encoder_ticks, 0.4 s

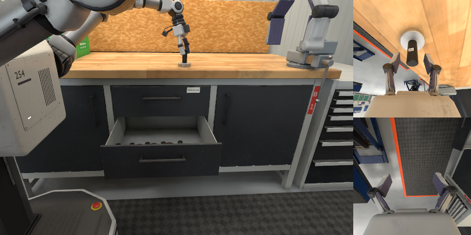R joints 125 0 17 0 -108 0, 685 -248 600, 0 0 -100, 0 100 0, 96. L joints 147 38 59 -18 -71 -52, 610 563 508, 25 -15 -96, 51 86 0, 58. Torso joints 385. Camera 476 -590 627, 7 91 -40, 100 -7 2
3473,2049,2243,2047,817,2048,96,3715,2477,2717,1847,1236,1452,58,385

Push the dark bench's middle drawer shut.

3473,2049,2242,2047,817,2048,96,3716,2471,2696,1853,1214,1449,59,385
